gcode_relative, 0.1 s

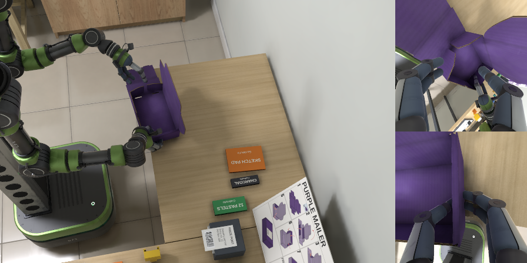R 511 -140 816, 48 26 -84, 14 -96 -22, 5, tips 0 -13 143, 12 10 145, -12 10 145. L 482 98 917, 39 -38 -84, 62 -56 54, 66, tips 0 42 146, 12 -40 147, -12 -42 147. Base. Camera 432 -985 2434, 13 46 -88, 97 -24 2

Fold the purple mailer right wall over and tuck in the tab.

T1 G91 G1 X0.0 Y0.0 Z0.0 A0.0 B0.0 C0.0 S0.0
T2 G91 G1 X3.3 Y-11.9 Z0.5 A3.7 B-3.6 C-2.9 S60.1
T2 M100 (thumb) 0.0 -1.4 0.0
